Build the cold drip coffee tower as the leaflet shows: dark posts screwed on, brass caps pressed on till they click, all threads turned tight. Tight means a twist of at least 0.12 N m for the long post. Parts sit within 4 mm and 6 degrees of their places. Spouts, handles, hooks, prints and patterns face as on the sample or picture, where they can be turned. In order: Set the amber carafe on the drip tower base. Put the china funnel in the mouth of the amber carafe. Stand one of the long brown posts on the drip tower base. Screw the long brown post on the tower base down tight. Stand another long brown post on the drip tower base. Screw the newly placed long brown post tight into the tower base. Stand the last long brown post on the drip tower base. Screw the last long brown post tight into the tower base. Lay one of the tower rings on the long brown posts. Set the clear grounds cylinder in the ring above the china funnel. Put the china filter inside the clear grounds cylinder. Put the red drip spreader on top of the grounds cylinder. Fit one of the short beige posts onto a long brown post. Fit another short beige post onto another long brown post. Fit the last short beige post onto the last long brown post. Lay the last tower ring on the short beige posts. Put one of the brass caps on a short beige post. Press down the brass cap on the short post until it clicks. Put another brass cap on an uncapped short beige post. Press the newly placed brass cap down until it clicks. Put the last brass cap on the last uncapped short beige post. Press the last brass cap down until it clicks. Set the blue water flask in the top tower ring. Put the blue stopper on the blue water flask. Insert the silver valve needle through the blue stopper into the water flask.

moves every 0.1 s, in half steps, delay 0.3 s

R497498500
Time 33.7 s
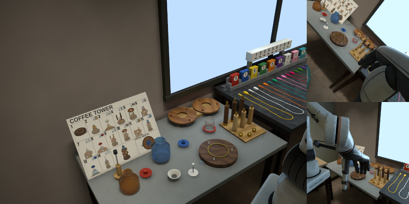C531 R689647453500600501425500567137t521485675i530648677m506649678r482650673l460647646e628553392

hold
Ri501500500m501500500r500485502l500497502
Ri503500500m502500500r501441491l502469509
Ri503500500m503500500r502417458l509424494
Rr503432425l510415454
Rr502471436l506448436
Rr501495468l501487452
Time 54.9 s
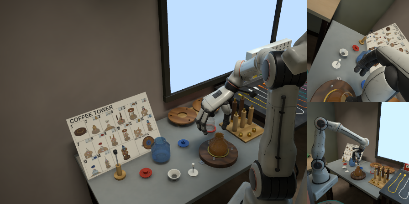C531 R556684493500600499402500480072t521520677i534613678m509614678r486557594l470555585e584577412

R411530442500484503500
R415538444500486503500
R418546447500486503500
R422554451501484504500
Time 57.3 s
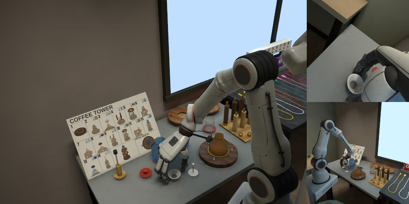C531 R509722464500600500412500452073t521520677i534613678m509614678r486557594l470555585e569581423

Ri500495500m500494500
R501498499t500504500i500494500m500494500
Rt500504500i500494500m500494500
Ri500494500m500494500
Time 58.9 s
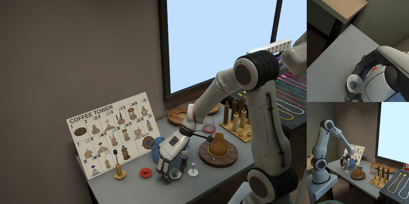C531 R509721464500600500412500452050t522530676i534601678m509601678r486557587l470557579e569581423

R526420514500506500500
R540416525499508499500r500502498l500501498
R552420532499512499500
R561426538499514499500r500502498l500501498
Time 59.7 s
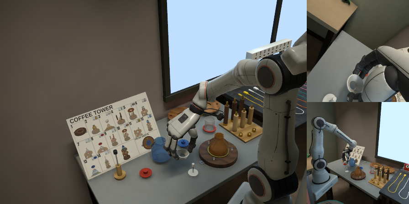C531 R521694471499600501408499461050t522530676i534601678m509601678r486559580l469559573e580576406

R577446548500512497500
R579454548500514497500
R582464551499514496500
R585482553497514497500
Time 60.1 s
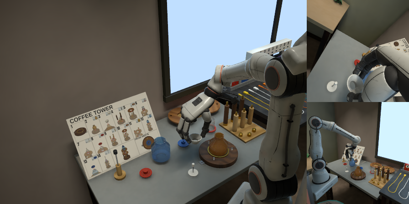C531 R536681480499600501404499471050t522530676i534601678m509601678r486561580l469559572e583576401

R585502553499512499500
R574526545500510497500
R558544535
R531552520500502497500
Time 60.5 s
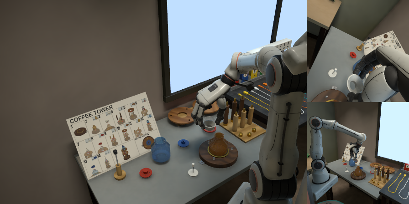C531 R554673491499600500402499481050t522530676i534601678m509601678r486561580l469559572e584576405

R511546508
R501528501
hold
hold
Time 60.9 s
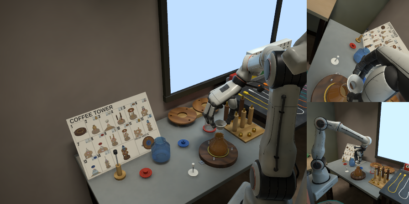C531 R566681498499600499401499486050t522530676i534601678m509601678r486561580l469559572e586578414

hold
R496514499503500497500
R493526499
R494528497503500497500
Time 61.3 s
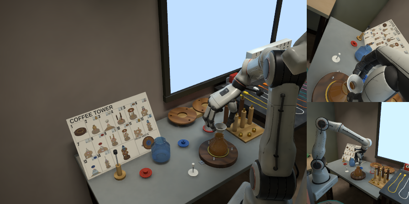C531 R567685499500600500401500486050t522530676i534601678m509601678r486561580l469559572e587578416

R497522500
R499512499
hold
hold
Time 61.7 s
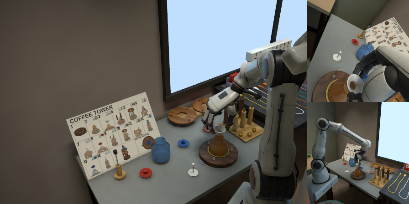C531 R566689499502600501401502486050t522530676i534601678m509601678r486561580l469559572e586578416

hold
hold
R500500500
R500502500497500500500
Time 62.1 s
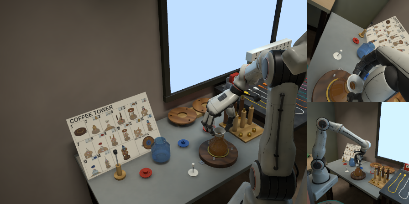C531 R566691499502600502401502486050t522530676i534601678m509601678r486561580l469559572e586578417

R501504499
R501506499
R500508497
R499510499
R499510499
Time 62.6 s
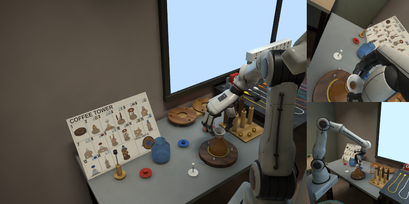C531 R566692499502600500401502486049t522530676i534601678m509600678r486561580l469559572e586578418

R500508500t499511498i500493499m500494498
R500506500i500493499m500494498
R500506500t499509499
Rt500509499
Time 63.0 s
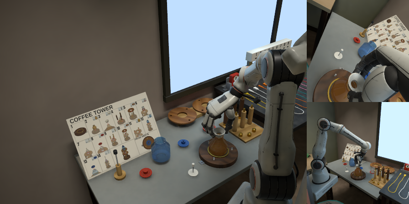C531 R566694498502600500401502486043t522535676i533599678m509598678r486561580l469559572e587579419

Rt501510498m500494499
hold
hold
Rt500505499i499497499m500497499
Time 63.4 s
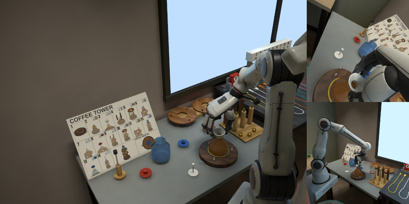C531 R566695499502600500401502486042t520534676i534597678m509597677r486561580l469559572e587579420

Rt500500501i500499500m500500499
Rt500499500i500501500m500501500
Rt500499500i500502500m500502500
Rt500498500i500503500m500503500
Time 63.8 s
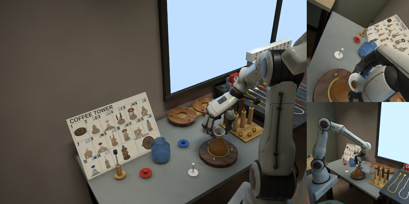C531 R566695499502600500401502486042t521534676i534597677m509597678r486561580l469559572e587579420

Rt500497500i500503500m500503500
Rt500492500i500509500m500509500r500497504l501498505
Rt501490500i500511500m500511500r501495505l500498504
Rr500498508l501498508
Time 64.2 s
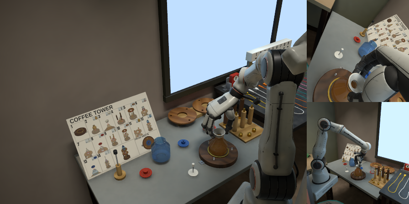C531 R566695499502600500401502486048t520531676i534600678m509600677r486561580l469559572e587579419

Rr500499505l501499505
Rt500499500r500499505
Rr500500503l500500502
Rr500500503l500500502
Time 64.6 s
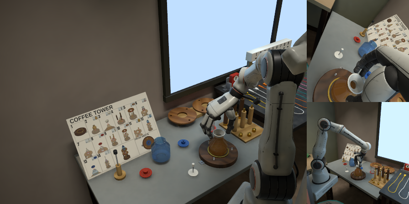C531 R566695499502600500401502486069t521521676i534611678m509611678r486557587l469556579e587579419

Rr500500503l500500502
Rr500500503l501500502
Rl501500502
Rr500501501
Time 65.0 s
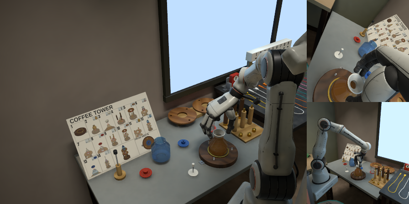C531 R566695499502600500401502486070t521521676i534611678m509612678r486557591l469556582e587579419

R500490497l500499501
R500476497
R500464500
R500460500
R500466500
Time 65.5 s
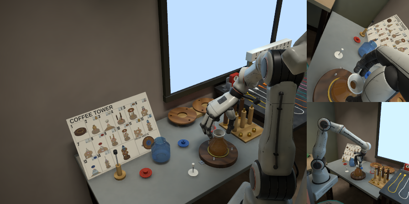C531 R566694499502600500401502486070t521521676i534611678m509612678r486557594l470556584e587579419

hold
hold
hold
hold
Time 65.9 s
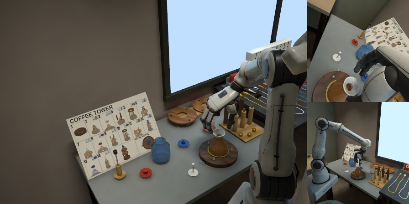C531 R566686499502600501401502486070t521521676i534611678m509612678r486557594l470555585e586578415

Rt500499501i499502501m500499500
Rt500491502i497512503m499486496
Rt500479502i493521502m498460470
Rt501474500i491529498m499454443
Rt501474497i492520497m500473445
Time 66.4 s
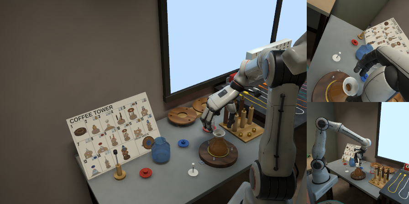C531 R566686499502600500401502486070t521521677i534612678m509612678r486557594l470555585e586578416

Ri494513496m502492464
Rt500492498i497505498
Rm501499493
hold
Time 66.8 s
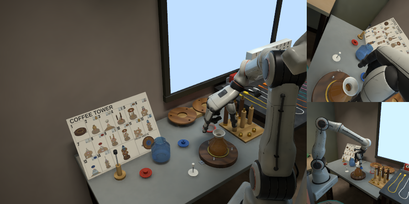C531 R566686499502600500401502486090t522492677i524643678m508563622r486557594l470555585e586578416

hold
hold
hold
R501496501t500504501i500499500
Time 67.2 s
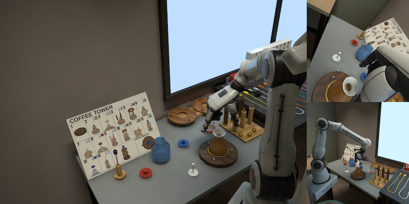C531 R566686499502600500401502486098t522484675i522645677m509562606r486557594l470555585e586578416

R509486517500502500500t500511502i500494501
R517476537t500515501i500490500
R526466556500508500500t499513500i499493499
R529458568500512500500t499510499i500495498
R531454576501514501500t499511500i500494499
R534456582501516501500t500513500i500489500
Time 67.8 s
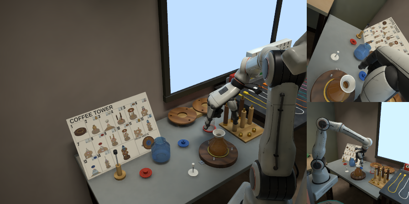C531 R568683503502600500401502487082t522495677i522635680m509562606r486557594l470555585e587579418

R536456583500518500500t500512500i500488500
R536458586501518499500t500510500i500488500
R536468586503516500500t500510500i500489500
R537476590503516500500t500509500i500488500
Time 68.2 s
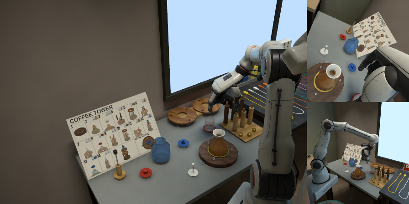C531 R574674519500600500400500497062t521510677i521625678m509562606r486557594l470555585e590582428

R537494590503518500500t500509500i500488500
R537512590503518500500t500509500i500487500
R530536572503514500500t500509500i500494500
R521550552503510500500t500498500i500499500
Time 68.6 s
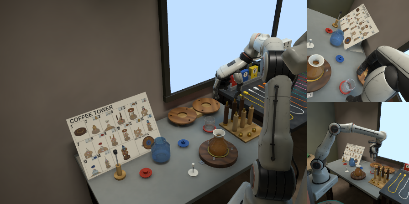C531 R582667538500600499400500509041t521524677i521609678m509562606r486557594l470555585e594589441

R511554528t500502499i500495499m500500499r500500499l501500499
R503546508t500501500i500497500r499500500l501500500
R499526499t500504500
Rt500504500
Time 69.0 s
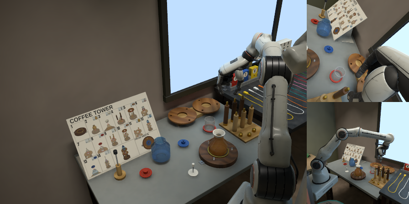C531 R589673554499600498402500520028t521532677i522600678m509562606r486557594l470555585e598599454

Ri500496499
Rt501507499i501491498m500500497r500501497l500501497
R500502497t500499500i500499500m500500501r501500500l500501500
R496516493501500499500t500499501i499504501l500500501
